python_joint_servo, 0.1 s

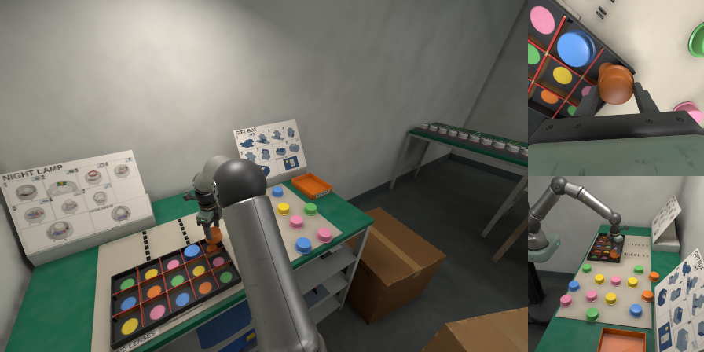R joints 7 40 4 85 -3 55 -46, 629 -41 95, 0 0 -100, 70 -71 0, 57. Torso joints 474. Base. Camera 9 104 709, 73 -45 -52, -52 -85 0
arm.servo_j([0.114, 0.696, 0.068, 1.480, -0.056, 0.966, -0.807])
arm.gripper.move(0.057)
torso.move(0.474)
base.move(0.000, 0.000, 0.000)

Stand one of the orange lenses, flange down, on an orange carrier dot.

arm.servo_j([0.091, 0.694, 0.067, 1.506, -0.053, 0.943, -0.787])
arm.gripper.move(0.052)
